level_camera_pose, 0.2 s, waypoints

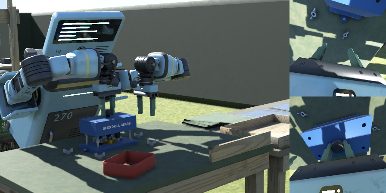R -159 351 1886, 0 100 2, -75 1 -66, 35. L -2 377 2015, 1 100 0, -66 0 75, 68. Base. Camera 490, 0 15 99, 100 2 0
R460588722500600502425501434035 L500594754501600500434500575068 B500500500

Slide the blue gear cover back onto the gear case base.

R460594722500600502425501434026 L500594754500600499434500575068
